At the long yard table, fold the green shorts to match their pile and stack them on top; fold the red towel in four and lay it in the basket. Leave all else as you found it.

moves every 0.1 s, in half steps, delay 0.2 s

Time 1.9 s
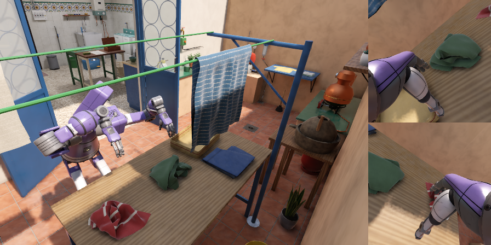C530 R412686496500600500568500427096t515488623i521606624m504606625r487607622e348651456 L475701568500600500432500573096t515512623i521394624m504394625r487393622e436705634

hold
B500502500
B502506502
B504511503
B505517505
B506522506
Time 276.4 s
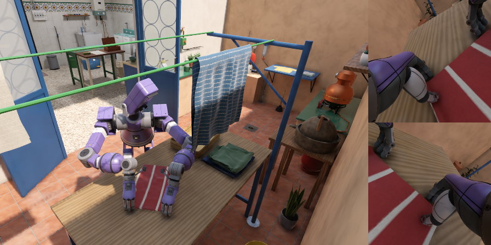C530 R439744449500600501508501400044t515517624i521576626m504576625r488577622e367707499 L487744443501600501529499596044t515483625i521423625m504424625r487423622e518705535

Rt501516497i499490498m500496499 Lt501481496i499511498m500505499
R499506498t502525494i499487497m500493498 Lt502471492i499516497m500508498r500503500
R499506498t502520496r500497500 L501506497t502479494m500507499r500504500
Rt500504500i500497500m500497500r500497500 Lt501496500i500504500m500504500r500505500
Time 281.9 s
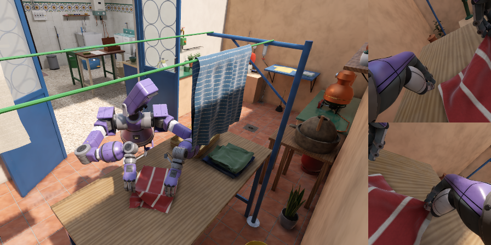C530 R440723457501599483508483402000t520546621i522558626m505550623r488549622e364699498 L488724451495599484529517594000t514458623i521449626m504449625r487449622e529701546

L499500498
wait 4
R499502498
R500506496502500499500 L499502498502500499500
R502514490504500500500 L498502496504500498500t501501500i500499500m500498500r500498500
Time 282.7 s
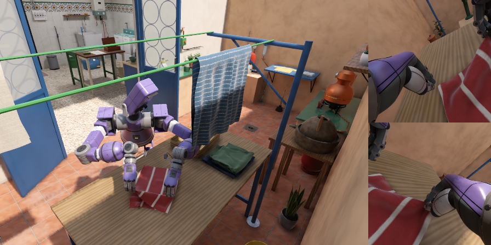C530 R440723457501599483508483402000t520546621i522558626m505550623r488549622e364699498 L488724450495599484529517594000t514458623i521449625m504449625r487449622e528701546

R502518486506500499500 L496502495504500498500t500503500i500497500m500497500r500496500
R503522483507500501500 L496504495504500498500t500510500i501489500m500490500r500492499
R503526483507500501500 L493504494505500498500t500505500i500495500m500496500r500496500
R503528483507500501500 L492506493507500497500t501508501i500492501m500493501r500492500
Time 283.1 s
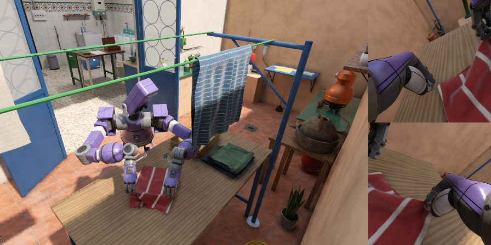C530 R440726454501599486508486401000t520546621i522558626m505550623r488549622e365701499 L488724450496599486530515594000t514460623i521447625m504447625r487446622e527701544

R503528483508500499500 L491508491507500497500i500496500r500495500
R502528484508500499500 L491508491508500499500t501509501i500491500m500491500r500490500
R501530487507500501500 L493510490508500499500t500501500i500499499m500498499r500498500
R501530488507500501500 L491514489507500497500t500505500i499495500m500494500r500494500
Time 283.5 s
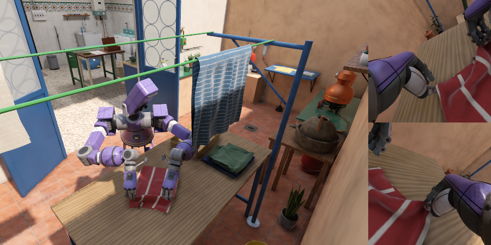C530 R441732451501600492508492401000t520546621i522558626m505550623r488549622e367702499 L486725449497600490530510595014t515468624i521439626m504439626r487439621e525700541

R501528488506500499500 L491516489507500497500t500501500i499499500m500498500r500498500
R500526489504500500500 L490516487505500498500t500508500i500493500m500492500r500493500
R499524492504502500500 L491514489505500498500t500502500i500498500m500498500r500499500
R500518496 L494510492t500507500i500494500m500494500r500494500
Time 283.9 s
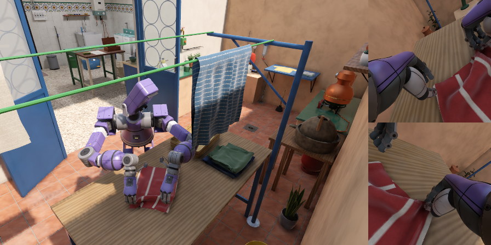C530 R441738449501600497508497400000t520546621i522558626m505550623r488549622e368705499 L484728447499600497530504595024t515473624i521433625m504433625r487433621e521700537

R501510497503500501500 L498506495502500499500t500507500i500493500m500494500r500493500
R502504499
L500502500
Li500499500
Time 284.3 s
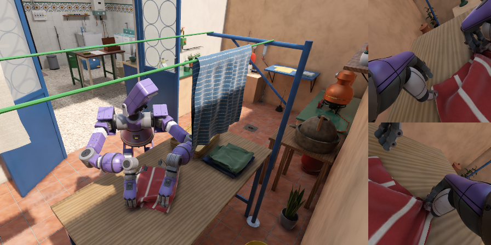C530 R441742448500600500508500400000t520546621i522559626m505550623r488549622e369707499 L483730445500600499530501595037t515479624i521427625m504427625r487426622e519700535

hold
Lr500501500
L497502499500498500500t500499500e499496498
R498500501 L493506499i500501500e499494498
L488510497498496501500t501494500i500503500m500501500r500501500
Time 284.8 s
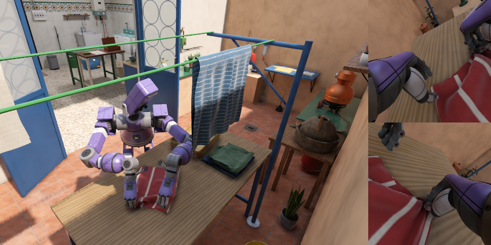C530 R441742448500600500508500400000t520546621i522559626m505550623r488549622e369706499 L483731445500600499530500595044t515483624i521424625m504424625r487423622e519700535

R499502503 L483514497496494502500t500498500i500502500m500502500r500502500
L480522496496494502500t500496500i500503500
R500502504 L482526495498494501500t500493499i500505500m500503500r500502500
L486530498t500501500i500501500m500501500
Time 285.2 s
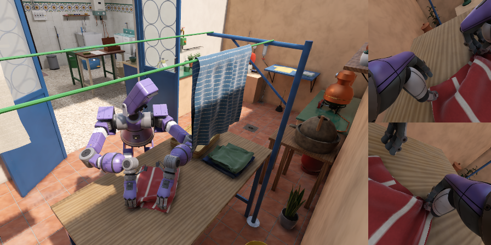C530 R441742448500600500508500400000t520546621i522559626m505550623r488549622e369706499 L480733444500600498526502596039t515479624i521426625m504425625r487425622e518701534

R499504503 L488530499t500502500i500499500
L491530500498500501500
R500504500 L493524499
R500504500 L498518501
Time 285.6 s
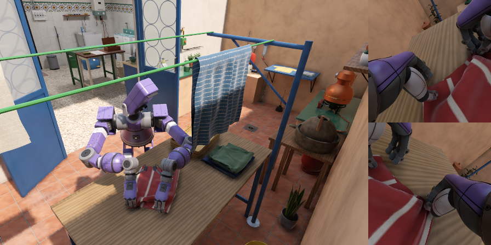C530 R441743449500600500508500400000t520546621i522559626m505550623r488549622e368707500 L477740443499600497524503597037t515479624i521427625m504427625r487426622e517705534

L500510500
hold
L500502500
hold
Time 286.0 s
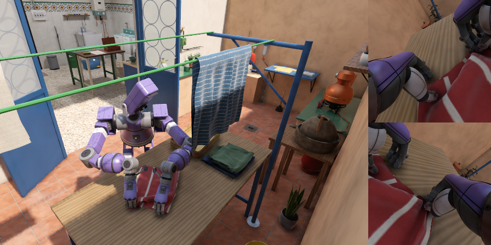C530 R441743449500600500508500400000t520546621i522559626m505550623r488549622e368707500 L477743443499600497524503597038t515479624i521427625m504427625r487426622e517706534

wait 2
R500502500 L500502500
R500504500 L500504500
hold
L500504500
Rt501530482
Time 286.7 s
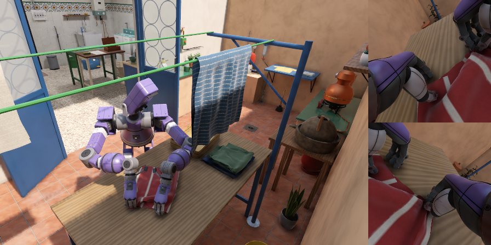C530 R441743449500600500508500400000t520546621i522559626m505550623r488549622e368707500 L477743443499600497524503597038t515479624i521427625m504427625r487426622e517706534

L502504499
L508504499t500501500
R500504500 L512504497
Ri497472487 L514504498
L514504498
L517504499t499501501
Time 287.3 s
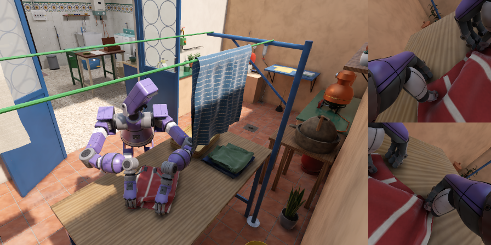C530 R441743449500600500508500400000t520547621i522559626m505550624r488549622e368707500 L478743443499600497524503597038t516479624i521427625m504427625r487426622e517706535

Rm499491496 L517504499
R500504500 L517504499t498501501
Rt502531481r500499500 L514506498
Ri498471486 L516506497t497502500
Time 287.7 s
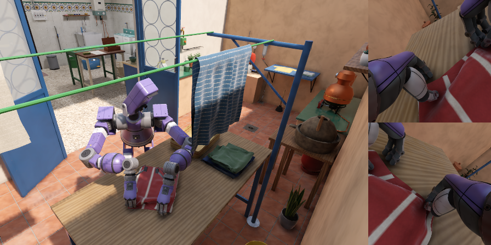C530 R441743449500600500508500400000t519547621i521559626m505550623r488549622e368707500 L481743443499600497524503597038t516479625i521427625m504427625r487426622e518706535

R500504500500500500500r500499500 L517506499
Ri498470486m502495497 L519506498t496502500
Rt502531481 L519504498
L519504498
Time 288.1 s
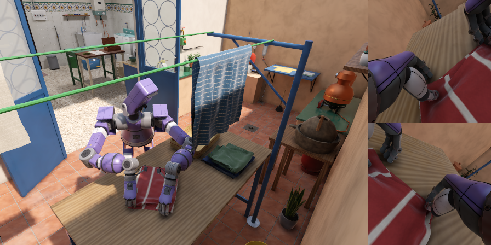C530 R441743449500600500508500400000t519547621i522559627m503546622r488548622e368708500 L483743443499600497524503597037t517479625i521427625m504427625r487426622e518706536

Rm501494496 L517504499t496503499
L516506497t496502499
L516504497
L516504497t496502500
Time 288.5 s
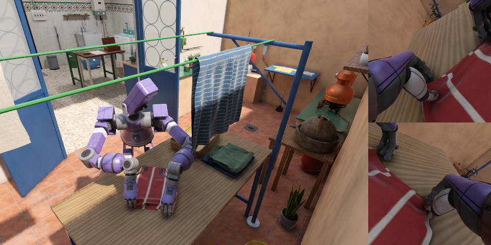C530 R441743449500600500508500400000t519547622i521559627m504547623r488548622e368708500 L486743442499600497524503597038t515480624i521427625m504427625r487426622e519706536

L514504498
hold
hold
Lt498501500
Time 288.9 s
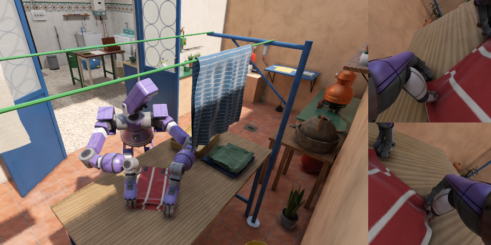C530 R441743449500600500508500400000t519547622i521559627m503546623r488548622e368708500 L489743442499600497524503597039t514480624i521427625m504427625r487426622e519706536

hold
R499502498
Lt498501501
R499498498
R499492498
R499490498t501528483i498472487m501496497
R499494498t499513493i499482493m501502500r500505500
R499496498500502500500t497494501i499495497m500510502r500510500 Lt498501500
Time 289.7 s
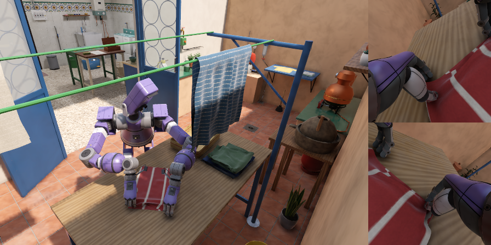C530 R441743449500600500508500400000t519547622i521559627m503546623r488548622e369707500 L489743442499600497524503597038t515480625i521427625m504427625r487426622e519706537

R499496498503504501500t496486503i500501499m500514503
R499498498503504501500t495486503i499499498r500508500
Rt496483502i499505499m501511501r500509500
R500500500500504500500t499493501i500504500m500504500r500506500 Lt499501499
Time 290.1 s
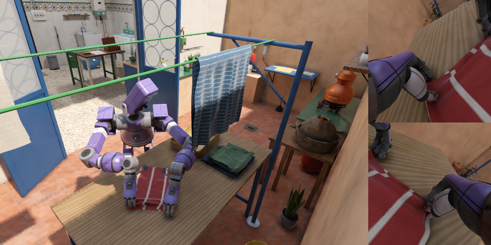C530 R441741449500600501507501400000t518543622i521558626m504555624r488556622e369706499 L489743442499600497524503597038t515480625i521427625m504427625r487426622e519706537

Rt500494500i500507501m500506500r500507500
R499500498503502501500t501498500m500502500
R498500496t500495500i500506500m500506500r500506500
R498500496502502499500t500497500i500503500m500503500r500503500
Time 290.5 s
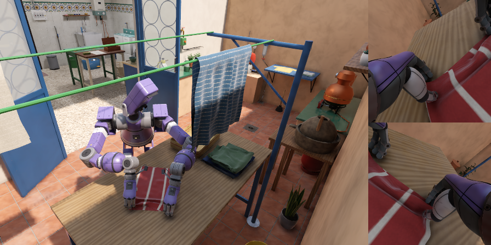C530 R441741449500600501504501400020t515529625i521563625m504564625r488564622e370706499 L489743442499600497524503597038t514480624i521427625m504427625r487426622e519706537

Rt500494500i500506500m500506500r500506500 Lt500501501
Rt500497500i500503500m500503500r500503500
R499502498t500493500i500507500m500506500r500507500 Lt500500501
R499504498t500497500i500503500m500503500r500503500
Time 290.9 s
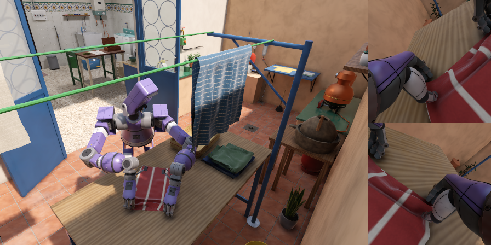C530 R440741448500600503503503400030t515524625i521569626m504570625r488570622e370706499 L489743442499600497524503597039t514480624i521427625m504427625r487426622e519706537

R499508498t500496500i500504500m500504500r500504500
R500510500
R500508500
R500506500
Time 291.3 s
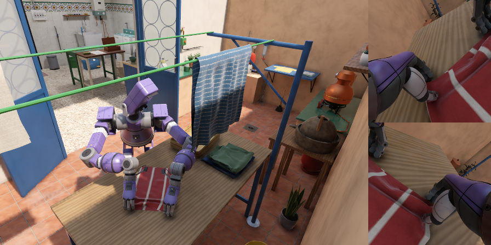C530 R440742448500600503503503400041t515519625i521575626m504575625r488576622e370707499 L489743442499600497524503597038t515480625i521427625m504427625r487426622e519706537

hold
hold
hold
Lt500501500
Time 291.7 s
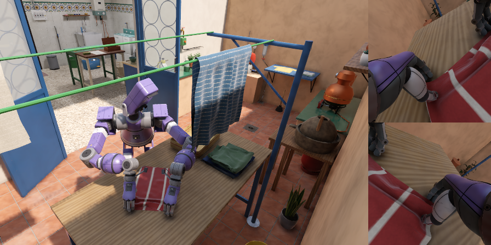C530 R440743448500600503503503400043t515518625i521576626m504576625r488577622e370707500 L489743442499600497524503597038t515480625i521427625m504427625r487426622e519706537

R502502499
R502504499 L500506500
R500506500
R500508500 L500508500
R500510500t501499500
R500510500503500501500t501502500i500499500m500499500r500499500 Lt501500500i500501500r500501500
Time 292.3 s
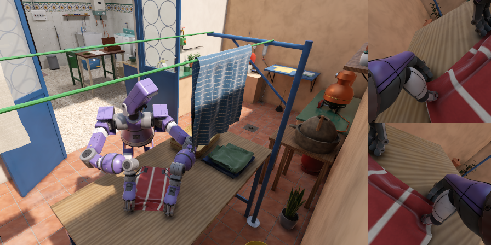C530 R440744448500600503503503400043t514518625i521576626m504576625r488577622e370707500 L489743442499600497524503597038t515480624i521427625m504427625r487426622e519706537

Rt501505500i500498500r500494500 L503508501t501498500i500502500r500505500
R500510504t501511498i500495499m500497499 L501510502t501491498i500505499m500502499r500506500
Rt502522495i500488498m500494498 L502510504t500496500i500504500m500505500r500503500
R498508505t503532489i499480495m500490497r500498500 L502508504t501488498i500506499m500503500r500503500
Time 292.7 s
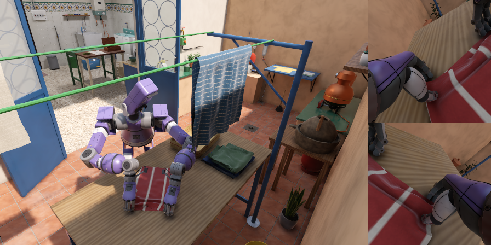C530 R440744448500600503503503400041t515520625i521576625m504576625r488573622e370707500 L489743442499600497524503597036t515479624i521428625m504427625r487429622e519706537

R498508505t504534486i499478494m500489497r500498500 Lt500501501i500501501m500501501
R500506504i499483495m500490498r500495500 L501508502t500500501m500501500r500502500
R500504504t502516493i500486496m500491499r500494500 L502506504t501488497i500508498m500505499r500504500
R501506506t501514494r500494500 L502508505t503472490i499518494m501511497r500504500
